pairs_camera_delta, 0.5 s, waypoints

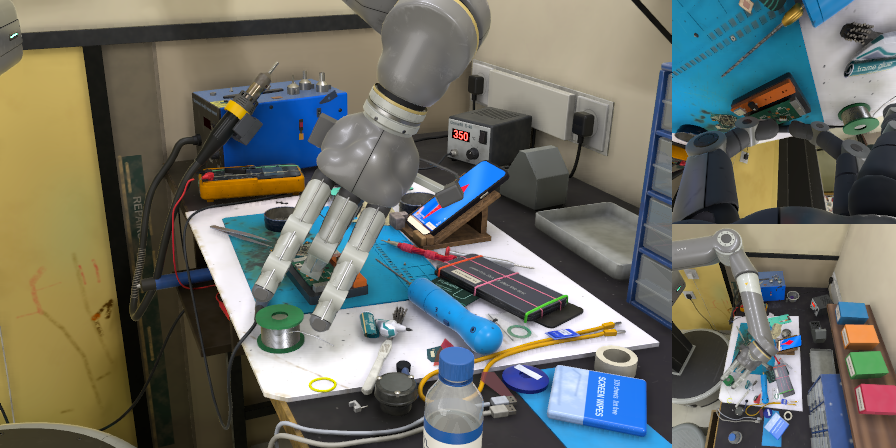R -21 41 823, -42 81 40, -20 35 -92, 12, tips 0 -19 158, 30 124 157, 0 16 160, -30 125 157. Base. Camera 381, -1 -93 -37

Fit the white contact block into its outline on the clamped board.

position x=+0 y=+10 z=+4 rotation rx=+0.9 ry=-3.2 rz=+1.2 grip=-1 thumb thumb_x=+0 thumb_y=+0 thumb_z=+0 index index_x=+0 index_y=-1 index_z=+1 middle middle_x=+0 middle_y=+0 middle_z=+0 ring ring_x=+0 ring_y=+0 ring_z=+0 | base forward=+0 left=+0 turn_left=+0.0
